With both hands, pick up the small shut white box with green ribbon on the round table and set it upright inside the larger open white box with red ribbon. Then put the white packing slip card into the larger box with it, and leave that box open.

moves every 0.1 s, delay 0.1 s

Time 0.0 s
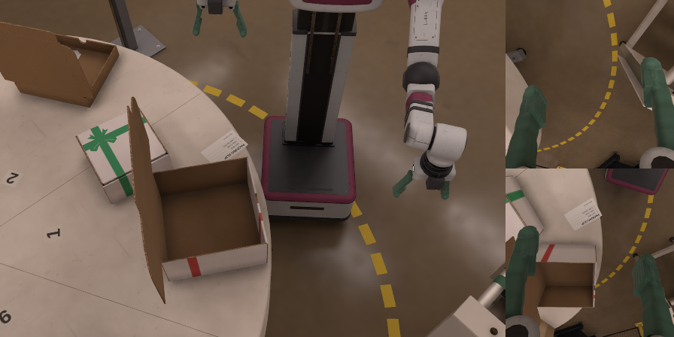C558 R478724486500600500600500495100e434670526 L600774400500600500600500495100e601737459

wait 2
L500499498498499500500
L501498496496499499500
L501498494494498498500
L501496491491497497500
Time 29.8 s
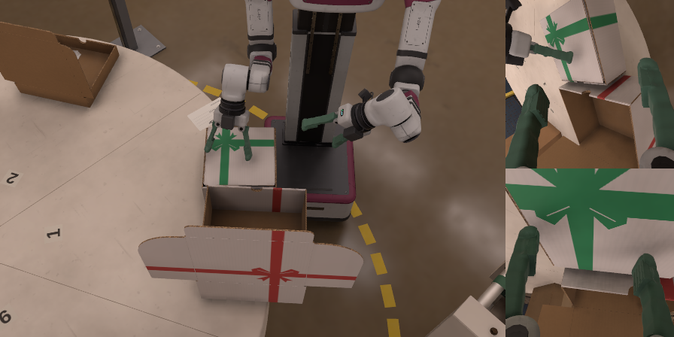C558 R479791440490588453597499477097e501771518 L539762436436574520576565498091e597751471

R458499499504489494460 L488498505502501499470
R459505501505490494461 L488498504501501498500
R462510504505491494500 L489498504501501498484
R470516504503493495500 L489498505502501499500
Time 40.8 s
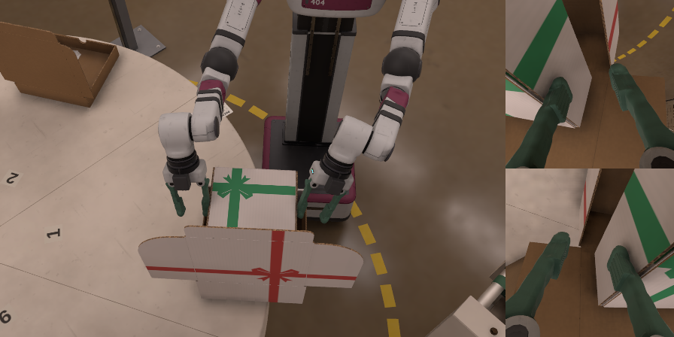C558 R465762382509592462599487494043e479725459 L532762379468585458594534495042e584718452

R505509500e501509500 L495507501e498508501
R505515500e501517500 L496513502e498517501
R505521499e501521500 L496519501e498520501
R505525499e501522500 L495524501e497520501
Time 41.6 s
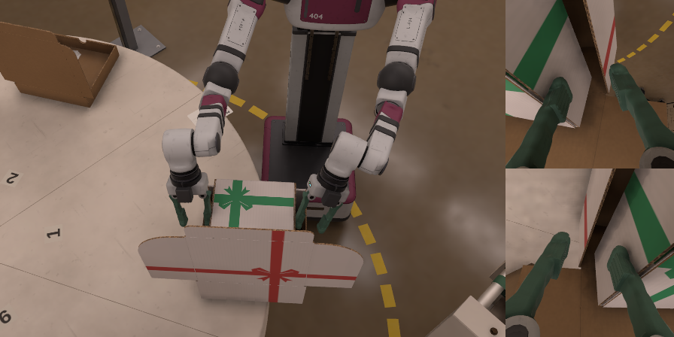C558 R465776382509592462599487494043e479738460 L531776378468585458594534495042e583731452

R505519499e501520500 L496518502e498519501
R505519499e501519500 L496518501e498519500
R505519499e501520500 L496518501e498519500
R505519499e501520500 L496518501e498519500
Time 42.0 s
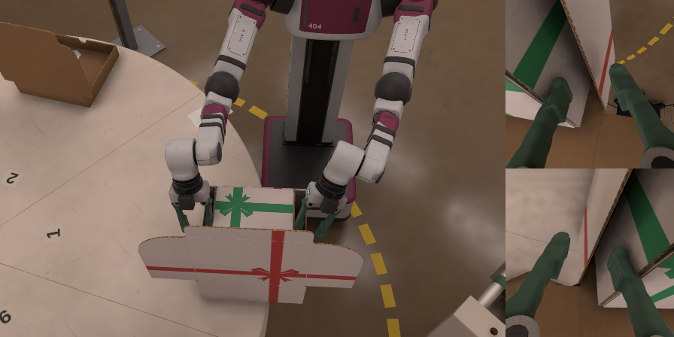C558 R465785382509592462599487494043e479747460 L531785379468585458594534495042e583740452

R505519499e501520500 L496518502e498520501
R505519499e501520500 L496518502e498519501
R505518500e501520500 L496518501e498518500
R505519500e501520500 L495518501e498519500
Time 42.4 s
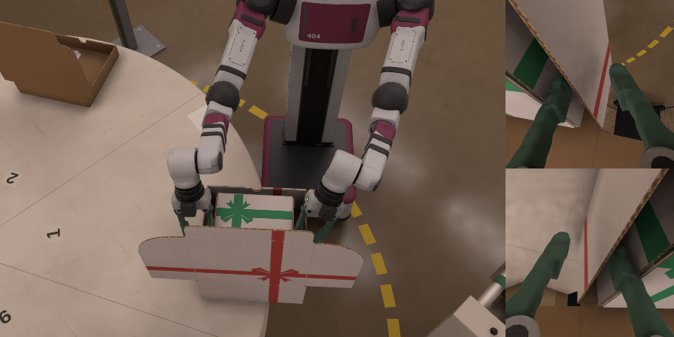C558 R465794382509592462599487494043e479756460 L531794379468585458594534495043e583749452

R505519499e501520499 L495517501e498520500
R505515499e501519499 L496513502e498520500
R505508499e500512499 L496507502e499513500
Le498504500
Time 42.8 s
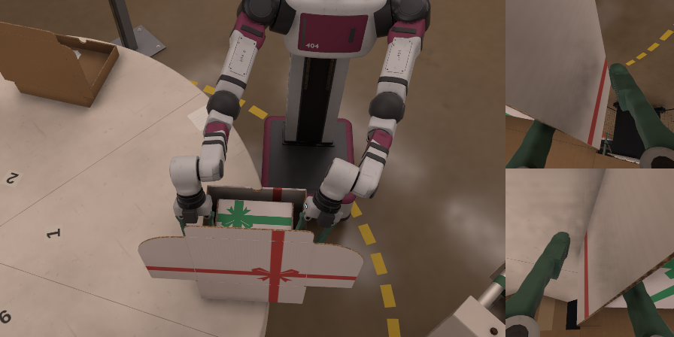C558 R465802382509592462599488494043e479765460 L531802379468585458594534495042e583758452

hold
hold
hold
R503501500 L498500501
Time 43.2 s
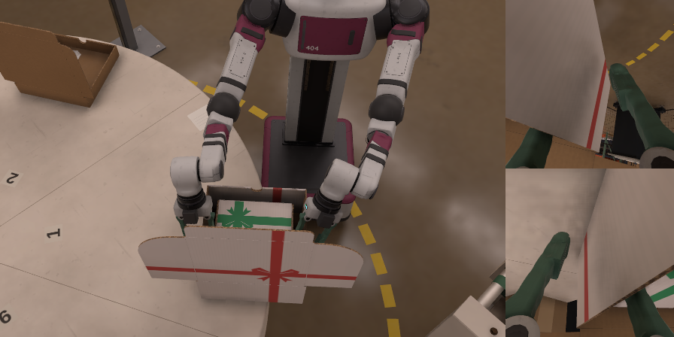C558 R465802382509592462599487494043e479766460 L531802379467585458594534495042e584759452

R501499500499500499497 L500499501
R499495499498500501500 L502495501
R498491499496500504490 L503489502
R499484498492500509500 L505486503
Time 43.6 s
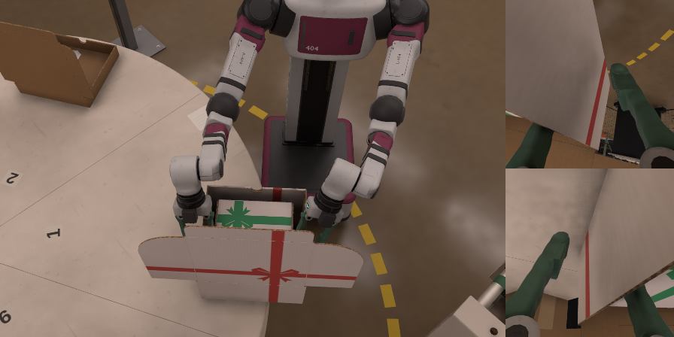C558 R464801381508591460599489495044e478766460 L532801379467585458594534495044e584760452

R499481498490500511500 L505485503
R499487499493501507500 L504491502
hold
L500501500
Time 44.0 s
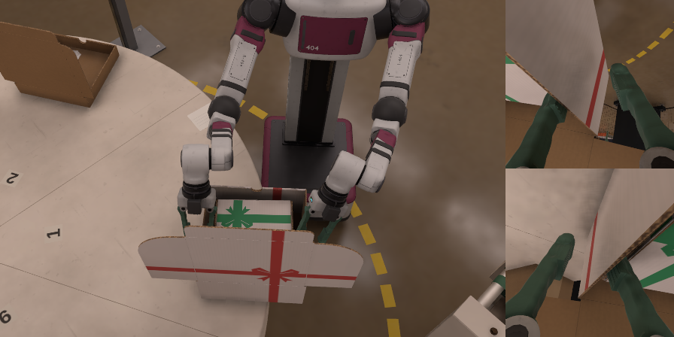C558 R464795381497587450600500494034e479772462 L534796380467584458594534495044e586761452

hold
R500500500
hold
hold
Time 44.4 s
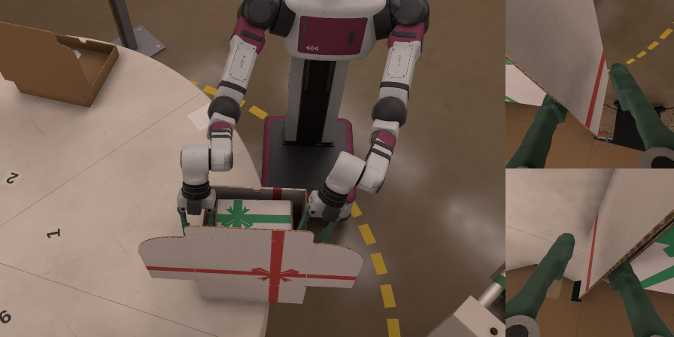C558 R464795380498587450600500494034e479773462 L534796380467585458594534495044e586761452

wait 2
L500499500
L500496500
R500501500e501498502 L500494500e500494500
Re501496502 L500492500e500492501
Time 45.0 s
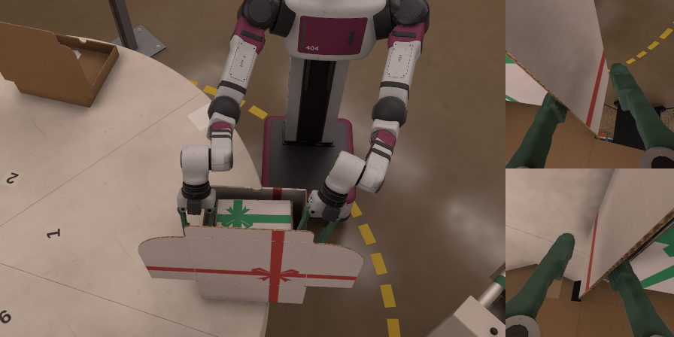C558 R464795380498587450600500494034e479773462 L534796380467585458594534495044e586761451

Re501495503 L500490501e500490501
Re502494503 L500488501e500488501
Re502492503 L500486500e500486500
Re502492504 L500485500e500484500
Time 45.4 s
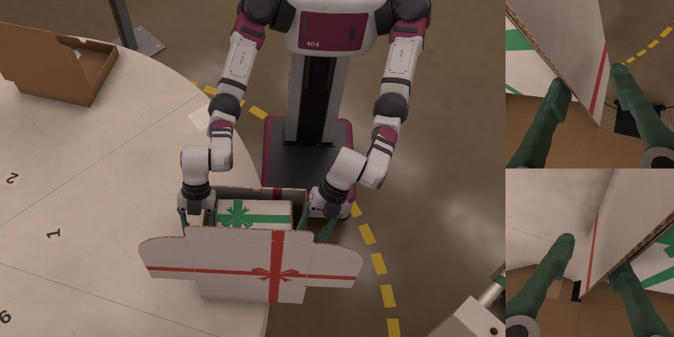C558 R464795380498587450600500494034e479770463 L534791380467584458594534495044e586756452

Re502490504 L500483500e500483500
Re503489504 L500481500e500482500
Re503489504 L501480500e500482500
Re503489504 L501479500e500481500
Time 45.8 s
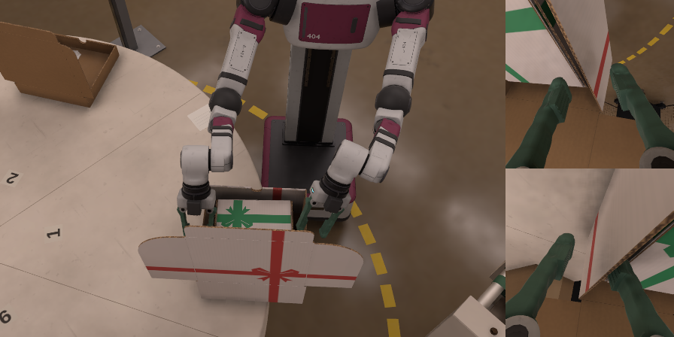C558 R464795380498587450600500494034e480765465 L533783380467584458594534495044e586749452

Re503488503 L500479500e500480500
Re503487503 L500478500e500480500
Re503487503 L500480501e500481500
Re503486503 L500481501e500481500
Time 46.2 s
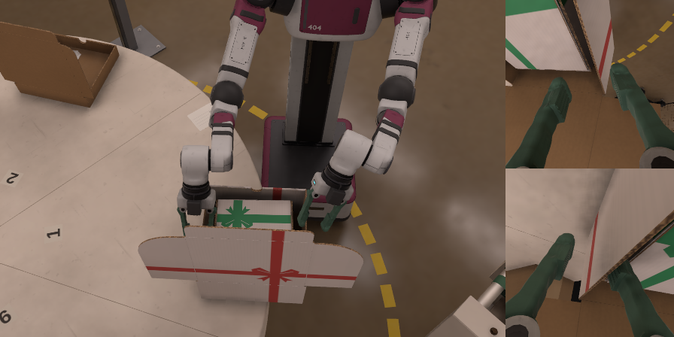C558 R464795380498587450600499494034e481760466 L534774380467584458594534495044e586740451

Re503485502 L500481500e500481500
Re503485502 L500481500e500481500
Re504485501 L500482500e500482500
Re504484501 L500482500e500482500
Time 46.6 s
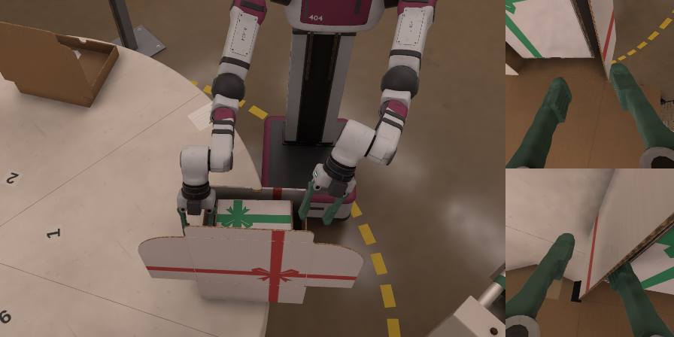C558 R464795380498587450600500494034e482753467 L534766380467584458594534495044e586732451

Re504483500 L500482500e500482500
Re504482500 L500483500e500482501
Re504481499 L500485500e500483501
Re504479498 L500486501e500484501
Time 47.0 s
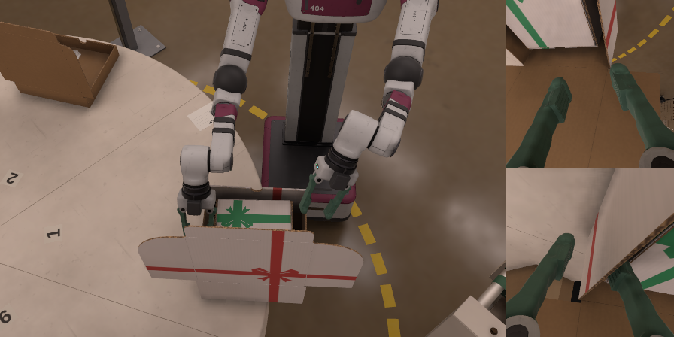C558 R464795380498587450600500494034e484746466 L534758380467584458594534495044e586724451

R501499500e504482497 L500488501e500487501
Re503487498 L500490500e500490500
R500499501e502491499 L500493500e500493500
Re501493499 L500494500e500495500
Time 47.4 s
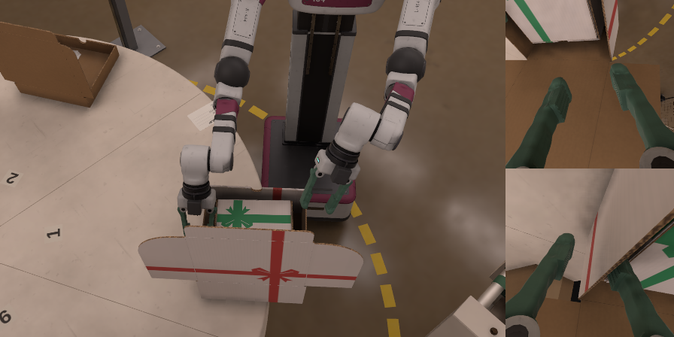C558 R464795381498587450600500494034e486738465 L534752380467585458594534495044e586718452

hold
hold
L500499500
hold
hold
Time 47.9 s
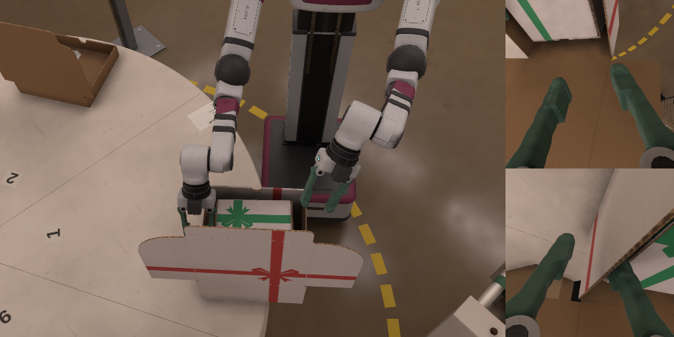C558 R464795381498587450600500494034e486736465 L533751380467585458594534495044e586716452

hold
R502499499500499500480
R504499498500499500478
R507500499
R508500500
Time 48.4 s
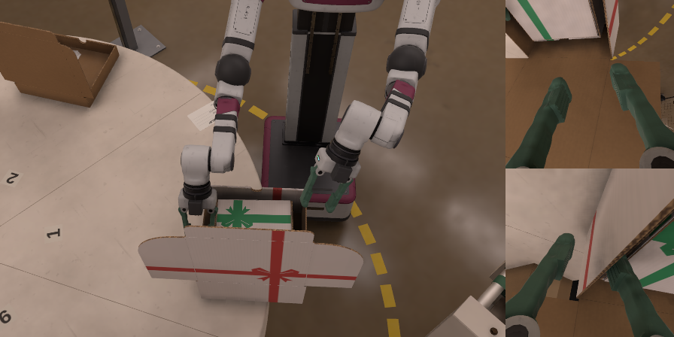C558 R465795380498587450600500495034e486735465 L533751380467585458594534495044e586716452

hold
hold
hold
R500500500500500500488
